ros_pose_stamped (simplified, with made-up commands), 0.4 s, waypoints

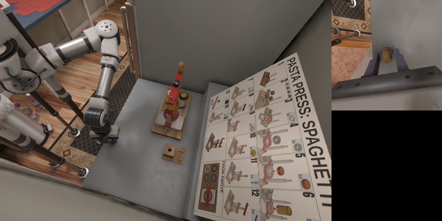R 538 -41 31, 0 0 -100, 95 30 0, 36. Camera 834 -251 753, -10 54 -84, 96 27 6
pose: {position: {x: 0.5383, y: -0.0405, z: 0.0310}, orientation: {x: -0.591, y: -0.807, z: 0.001, w: 0.001}}
gripper: {position: 0.0363}

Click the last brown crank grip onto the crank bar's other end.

pose: {position: {x: 0.5382, y: -0.0404, z: 0.0309}, orientation: {x: -0.591, y: -0.807, z: 0.001, w: 0.001}}
gripper: {position: 0.0083}
